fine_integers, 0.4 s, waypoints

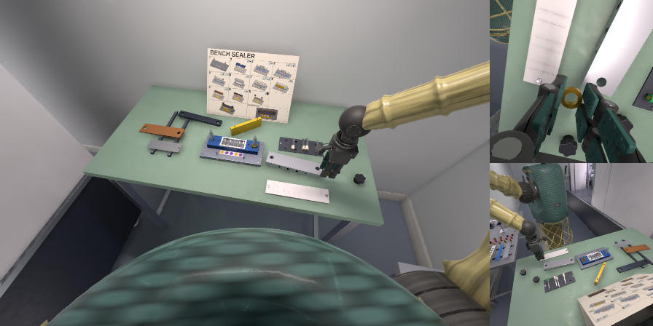R 513 -331 95, -1 -1 -100, 97 -24 0, 25. Base. Head -3 54. Camera 123 -4 695, 59 -3 -81, -5 -100 0
51279,-33058,9458,24708,19353,-174,2463,0,0,0,-549,9404

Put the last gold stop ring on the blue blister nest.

58069,-19682,11232,24759,19380,-12,1938,6,6,3,-546,9402
